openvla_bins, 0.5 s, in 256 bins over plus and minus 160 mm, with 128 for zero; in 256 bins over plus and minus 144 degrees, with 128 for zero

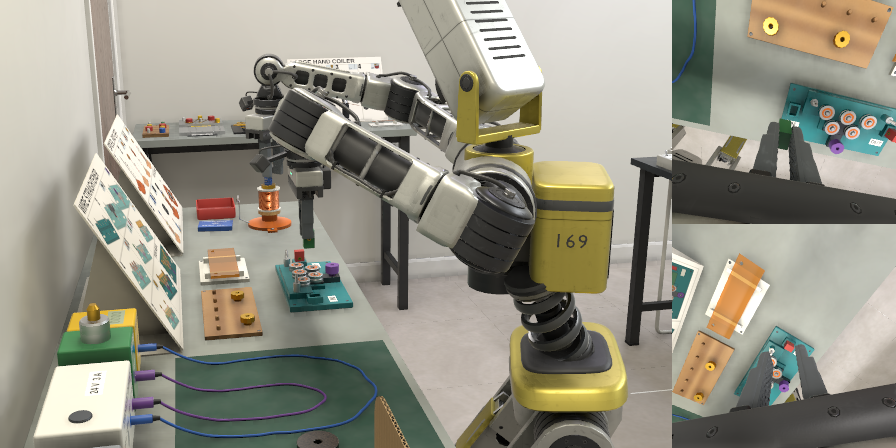R -133 -114 1779, 1 96 28, 57 -24 79, 27. L -53 11 1529, 2 96 28, -19 -27 95, 13. Base. Camera 1413, -1 -96 -28

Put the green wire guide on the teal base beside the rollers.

128 128 128 128 128 128 62 133 174 159 128 128 128 1 128 128 128
